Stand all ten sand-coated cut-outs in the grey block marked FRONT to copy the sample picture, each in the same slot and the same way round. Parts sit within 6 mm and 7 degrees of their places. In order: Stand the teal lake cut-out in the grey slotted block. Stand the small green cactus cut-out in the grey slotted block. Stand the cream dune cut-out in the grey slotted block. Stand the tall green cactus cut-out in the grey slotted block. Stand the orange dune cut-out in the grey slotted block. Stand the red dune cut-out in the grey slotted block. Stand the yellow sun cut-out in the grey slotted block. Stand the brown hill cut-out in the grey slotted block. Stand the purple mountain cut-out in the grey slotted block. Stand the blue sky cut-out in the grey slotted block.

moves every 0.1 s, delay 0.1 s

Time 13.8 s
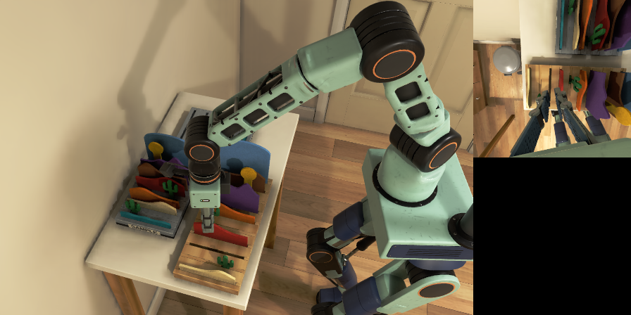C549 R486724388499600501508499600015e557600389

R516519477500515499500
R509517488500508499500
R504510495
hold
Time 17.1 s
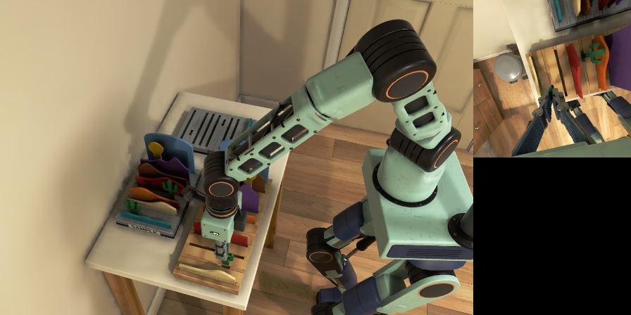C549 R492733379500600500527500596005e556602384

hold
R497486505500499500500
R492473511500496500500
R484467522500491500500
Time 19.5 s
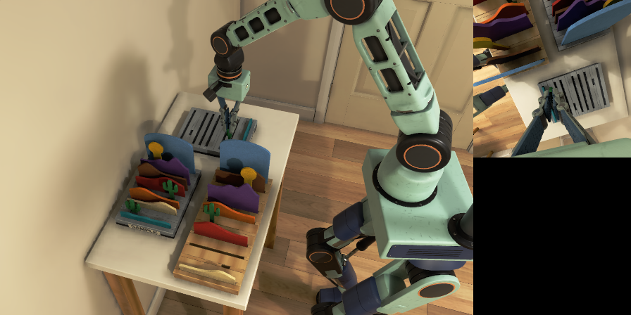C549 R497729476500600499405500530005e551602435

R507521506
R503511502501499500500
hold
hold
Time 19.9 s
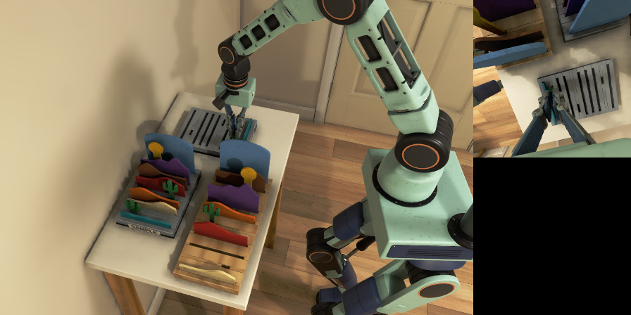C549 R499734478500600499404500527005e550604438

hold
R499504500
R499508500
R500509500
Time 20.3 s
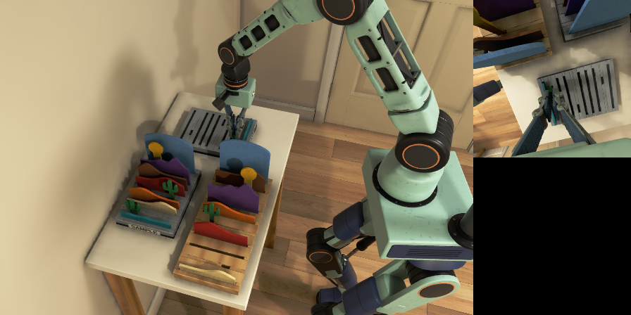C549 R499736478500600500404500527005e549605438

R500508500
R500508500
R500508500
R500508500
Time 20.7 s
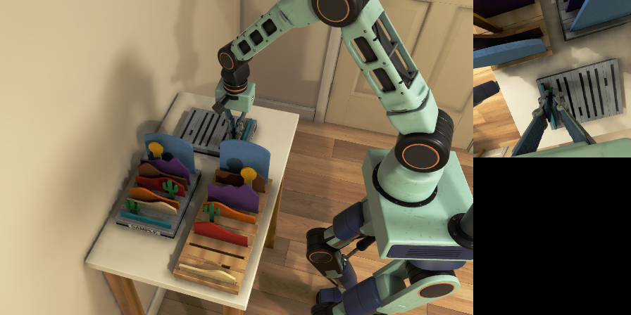C549 R499739478500600499404500527005e547606439

R500506500
R500504500
hold
hold
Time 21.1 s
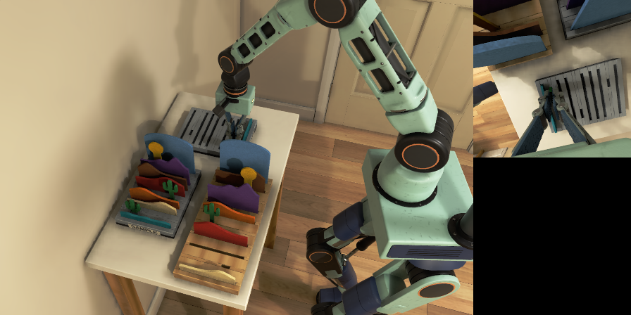C549 R499741478500600500404500527005e546607440

R500500500500499500514
R500500500500499500509
hold
hold
hold
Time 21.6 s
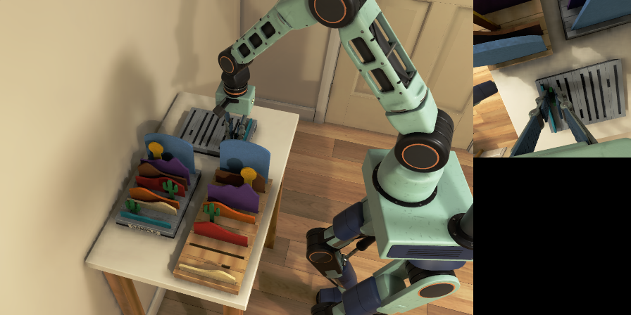C549 R499741478500600500404500526015e546607440

hold
hold
R500485500
R500469500
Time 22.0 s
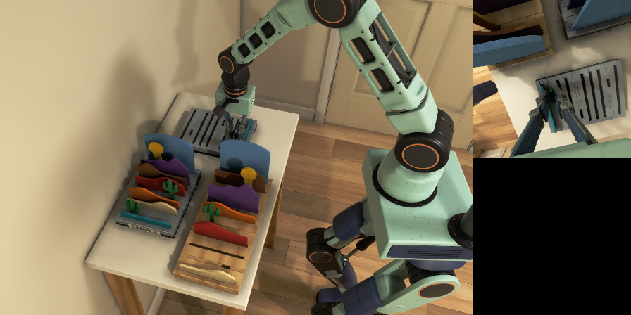C549 R499741477500600499404500526015e548606439

R500455499
R500450498499501500500
R500449492499504499500
R499453483500507499500
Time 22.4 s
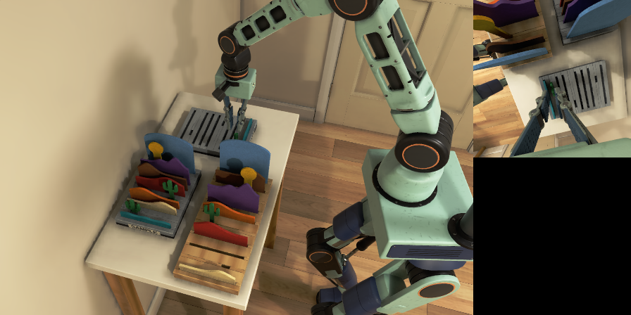C549 R499721477499600499404499528015e557598433

R496466467500514499500
R495482454500520499500
R493492446500523500500
R493497445499523500500e506494476
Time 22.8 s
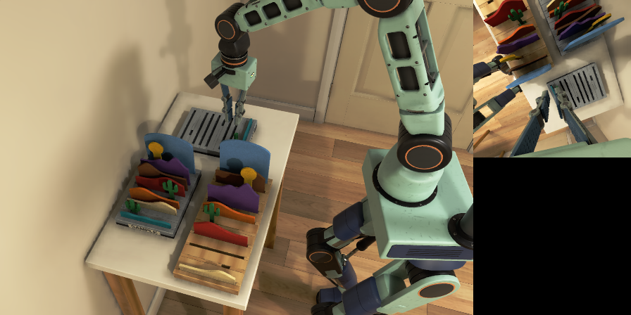C549 R497708461500600500413500549015e565592424

R494501445499523500500
R493504446499523499500
R494506445499524499500
R494507445499524500500
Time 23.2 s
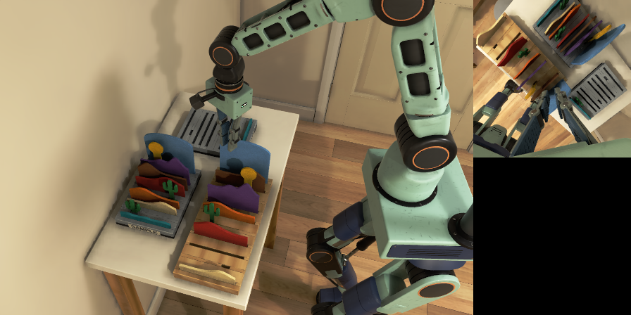C549 R494709437500600500435500576015e566591415

R494508446500524500500
R493510445500524500500
R493512446499523500500
R494513448499523501500
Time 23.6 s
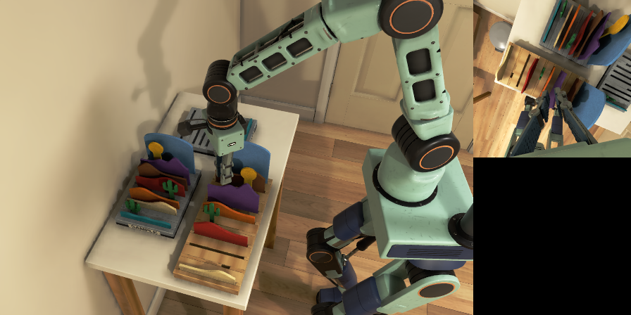C549 R491713413500600501466499594015e563593406

R494514449499523501500
R493516447499522500500
R493520448499522500500
R494523450500522500500
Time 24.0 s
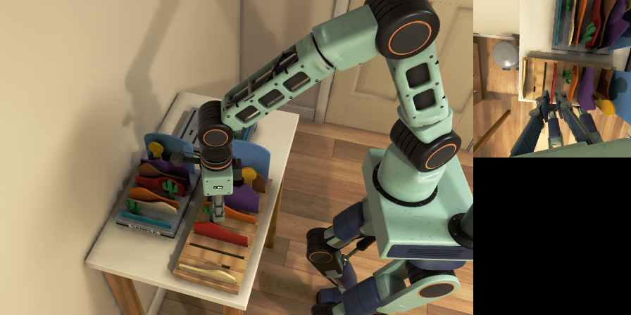C549 R488720391500600501499499600015e558597396

R495525457499519501500
R496526466499515501500e489516474
R497524477499510501500
R498519488500505500500
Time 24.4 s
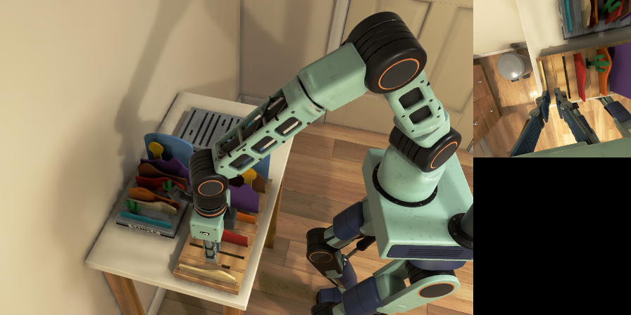C549 R487731374500600501525499597015e553604385

R499510497
R500504500
R501500500499500501500
R500500500
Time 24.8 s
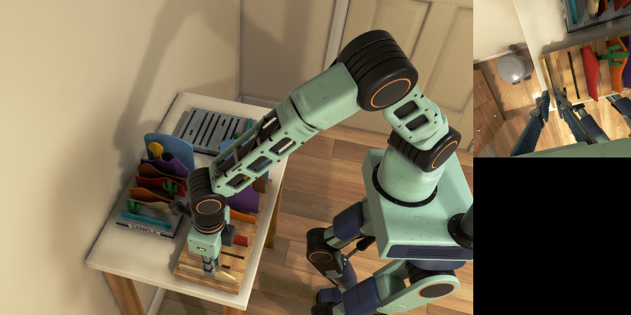C549 R486735372500600501527499596015e551605383

hold
R499501500
R500507500
R501515500499500500500
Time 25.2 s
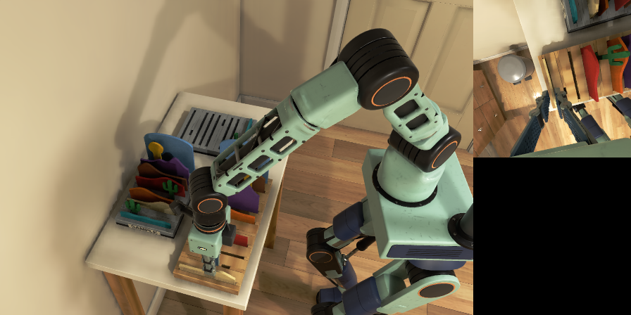C549 R486735372499600501528500596015e551606383

R501521500
R500521500
R500517500
R500513500
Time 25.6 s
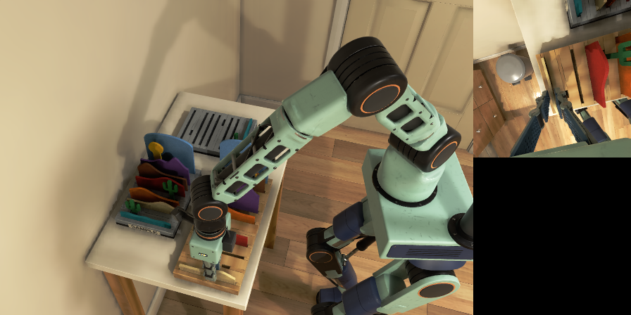C549 R486744372499600500528500596015e546610382

R500506500
R500502500
hold
hold
R500500500500500500485
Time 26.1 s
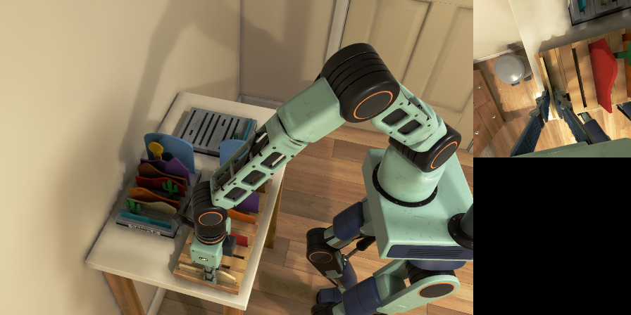C549 R486746372499600500528500596015e545610382

hold
hold
hold
hold
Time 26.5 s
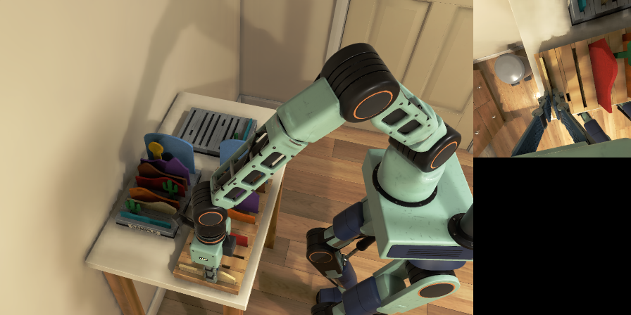C549 R486746372499600500528500596005e545610382

hold
R500498500
R500496500
R500492500
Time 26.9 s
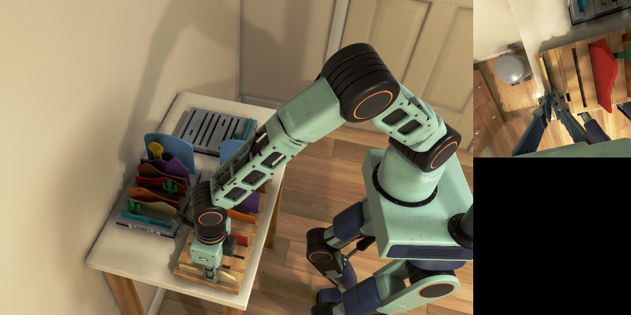C549 R486746372499600500528500596005e546610382

R500489500
R501485500
R500483500
R500487500
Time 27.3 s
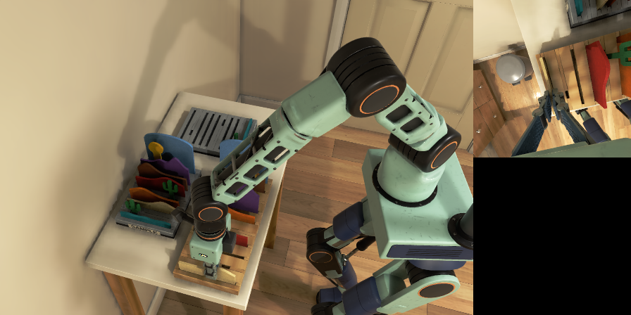C549 R487740372499600500528501596005e549607383

R500494500
hold
hold
R500486501
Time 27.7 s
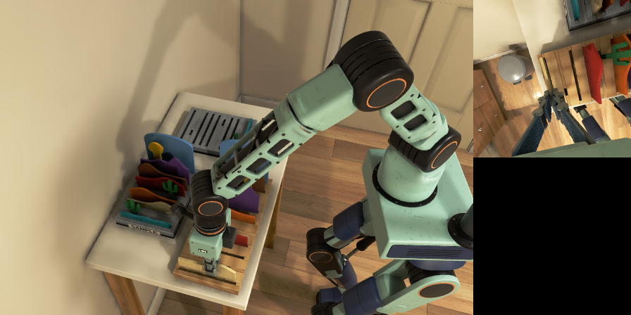C549 R486738372499600500528500596005e550606384

R499472503500498500500
R496463514500493500500
R491463526500487500500
R488467537500481500500
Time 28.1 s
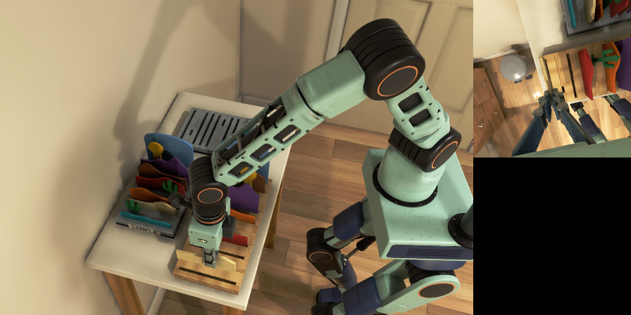C549 R485725376499600500520500598005e555600390

R488474543501477499500
R487480547501475499500
R488483550501475500500
R491487551500475500500
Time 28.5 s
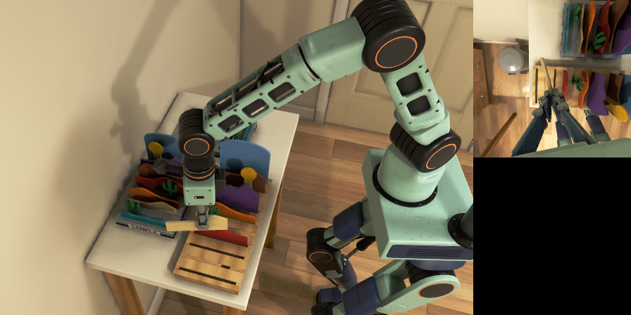C549 R480715395500600500486500599005e555598401

R492489552500474500500
R494491553501474500500
R496493552501475500500
R499495551500476500500
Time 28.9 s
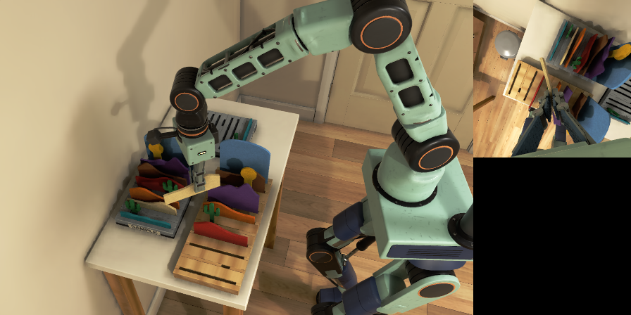C549 R477710417500600499451501587005e554597411

R502497554500475500500
R504498553501476501500
R506499552501478501500
R509501551501479500500
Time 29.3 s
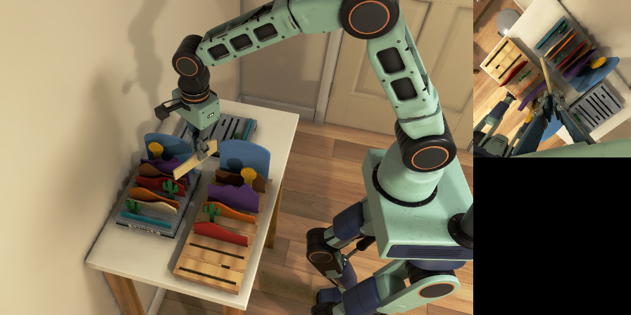C549 R478709440500600499423500564005e554598421

R511504552500480500500e498503519
R513506550500482500500
R516507550501484500500
R518509550501487500500
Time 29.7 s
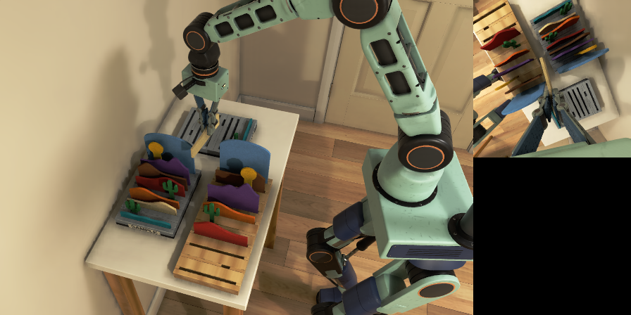C549 R483711462500600498408501539005e553599430

R519512548501490500500
R520516546501494500500
R521520543500497500500
R521527537500499500500
